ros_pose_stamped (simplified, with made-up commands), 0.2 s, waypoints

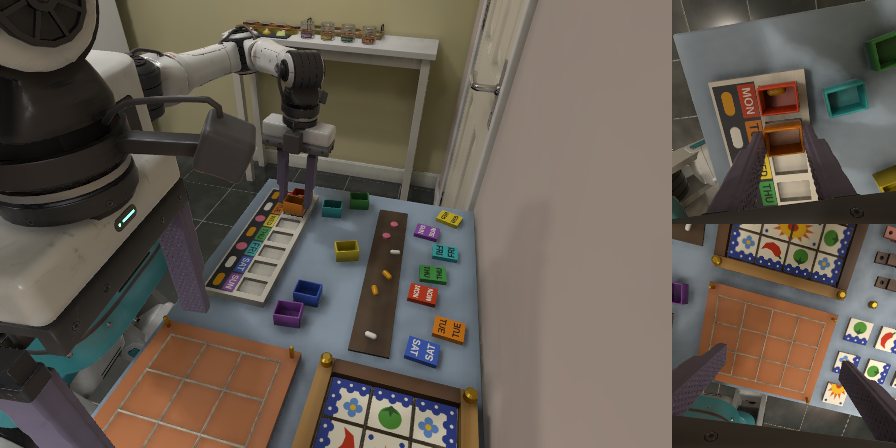R 318 -209 224, 0 0 -100, 0 -100 0, 128. L 310 290 45, -7 -6 -100, 99 -11 -7, 42. Base. Camera 474 -357 504, -9 78 -62, 99 14 3
right_pose: {position: {x: 0.3179, y: -0.2085, z: 0.2236}, orientation: {x: 1.000, y: 0.000, z: 0.000, w: 0.000}}
right_gripper: {position: 0.1280}
left_pose: {position: {x: 0.3101, y: 0.2898, z: 0.0451}, orientation: {x: -0.743, y: -0.667, z: 0.048, w: 0.001}}
left_gripper: {position: 0.0418}
base: {forward: 0.0000, left: 0.0000, turn_left: 0.000}

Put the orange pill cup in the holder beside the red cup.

right_pose: {position: {x: 0.3176, y: -0.2087, z: 0.2238}, orientation: {x: 1.000, y: 0.000, z: 0.000, w: 0.000}}
left_pose: {position: {x: 0.3117, y: 0.2913, z: 0.0421}, orientation: {x: -0.743, y: -0.667, z: 0.047, w: 0.002}}
left_gripper: {position: 0.0369}
base: {forward: -0.0001, left: 0.0000, turn_left: 0.000}
